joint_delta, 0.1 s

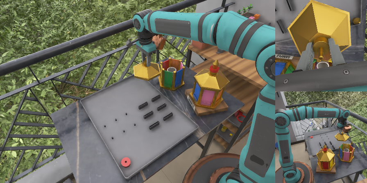R joints -14 7 95 0 78 94, 703 164 930, 0 1 -100, 99 17 0, 31. Camera 5 480 1479, 67 -24 -71, -40 -91 -8

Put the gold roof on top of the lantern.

R562484497497519439490
